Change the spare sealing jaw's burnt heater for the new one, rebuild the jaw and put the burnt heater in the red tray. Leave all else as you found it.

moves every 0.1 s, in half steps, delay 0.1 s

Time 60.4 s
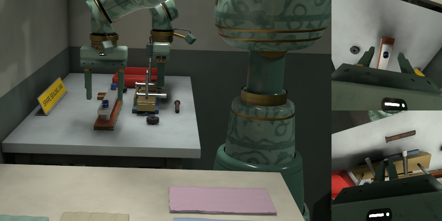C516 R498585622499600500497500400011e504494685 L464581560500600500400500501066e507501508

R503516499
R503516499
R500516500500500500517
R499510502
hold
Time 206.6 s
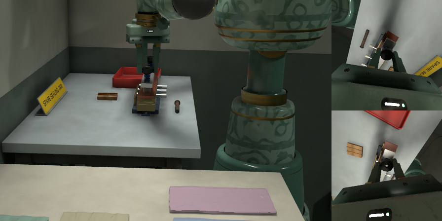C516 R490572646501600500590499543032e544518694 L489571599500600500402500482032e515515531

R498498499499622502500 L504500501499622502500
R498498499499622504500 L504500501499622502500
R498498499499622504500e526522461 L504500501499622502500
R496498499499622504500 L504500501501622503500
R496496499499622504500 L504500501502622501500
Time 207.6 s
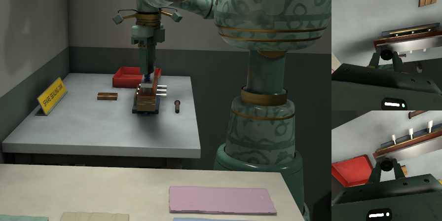C516 R490572647500600500477500403032e557529670 L488571599500600500547500588032e506506529

R497496497499614502500 L504500500500614500500
R500496496499572502500 L504500500500572500500
R498496495 L504500500500528500500
hold
hold
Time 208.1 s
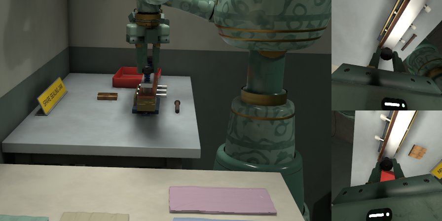C516 R490573647500600500416500446031e560530654 L488571599500600500595500530032e504504529

R498496495500450500515e492500538 L504500500500448500513
R498496495500400500500 L504500500501398498500
R501498498502378501500 L502500501500378500500
R503500499500376500500 L499500502500378500500
R502500501501378498500 L499500502500378500500
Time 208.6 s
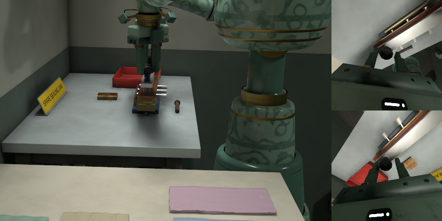C516 R489572646499600500459500409046e558530666 L489571599500600500564500577045e505506529

R500500500501378498500 L498498499500378500500e518518503
R500500500501378498500 L500498500500378500500
R502500501501380498500 L503500499500380500500
R502500501500380500500 L500500500500380500500
R502500501500378500500 L500500500501378498500
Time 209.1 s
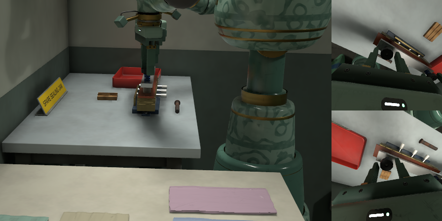C516 R489572646500600500564500424046e551525684 L489571599500600500458500591045e510510530

R502498501500378500500e478480536 L500498500501378498500
R500498500501380498500 L500498500498378499500
R500500500501378498500 L500500500498378499500
R500500500500378500500e481480523 L500500500500378500500
R502500501500380500500 L500500500500378500500
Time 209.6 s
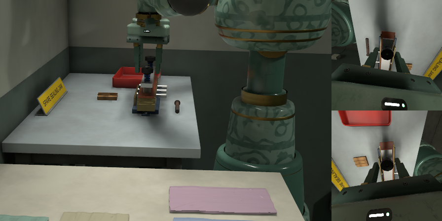C516 R489572646500600500597500525046e544519694 L489571599500600500400500502045e514514531

R502498501500380500500 L502498501500378500500e530520511
R500498500501378498500 L503500499501380498500
R500500500500378500500e484484513 L500500500500378500500
R500500500500378500500 L498500499500378500500
R502498501500378500500 L500498500500378500500
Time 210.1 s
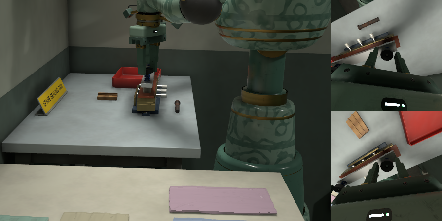C516 R489572646500600500520500598046e540514699 L489571599500600500455500411045e521519534

R502498501500380500500e485486511 L500498500500380500500
R501500498501380498500 L500498500500380500500
R500500500501378498500 L500500500500378500500
R499500502500386500500 L500500500500386500500
R502500501500428500500 L503500499500428500500
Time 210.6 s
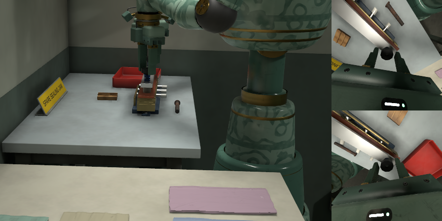C516 R489572646500600500421500561046e535509702 L489571599500600500560500420045e530524540

R501498498500474500500
R501498498500496500500 L500500500499496502500
L498500499
hold
R501500503500508500476e508506497 L500498500500510500476
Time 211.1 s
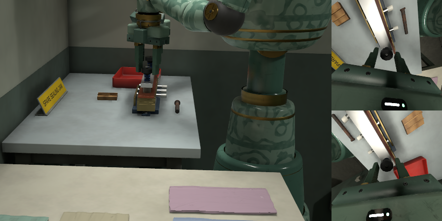C516 R489572646500600500405500532046e534508703 L489571599500600500583500444045e534525543

R500500500500550500500 L502498501500550500500
R501500498500596500500 L500500500500594500500
R499500497499618502500 L500500500500618500500
R498500499499622502500e517518489 L502500501500622500500
R498500499499622502500 L502500501500622500500
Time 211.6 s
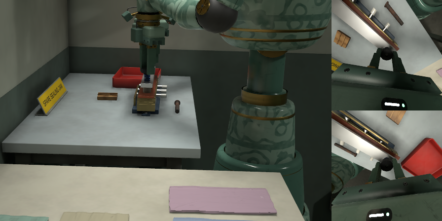C516 R489572647500600500438500579032e536510702 L489571599500600500539500408030e528523539

R498500499499622502500 L502500501500622500500
R498500499499622502500 L502500501499622502500
R498500499499624502500e520520482 L502500501501622503500
R498500499499624502500 L502500501500620500500
R498498499499622502500 L502500501500622500500
